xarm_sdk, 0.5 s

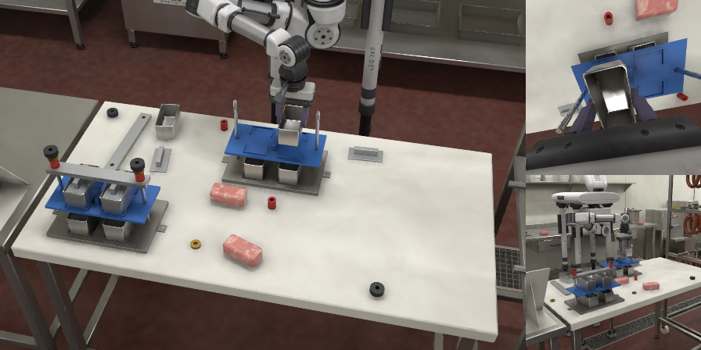R 572 -23 988, 0 0 -100, 1 -100 0, 58. Base. Camera 1966 222 2140, -70 -17 -69, -22 98 -1
arm.set_servo_cartesian([571.8, -23.1, 987.5, 179.8, 0.0, 0.5])
arm.set_gripper_position(445)
base.move(0.0, 0.0, 0.0)

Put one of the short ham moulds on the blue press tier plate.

arm.set_servo_cartesian([568.9, -22.1, 969.8, 180.1, 0.2, 0.2])
arm.set_gripper_position(357)
base.move(0.0, 0.3, 0.0)
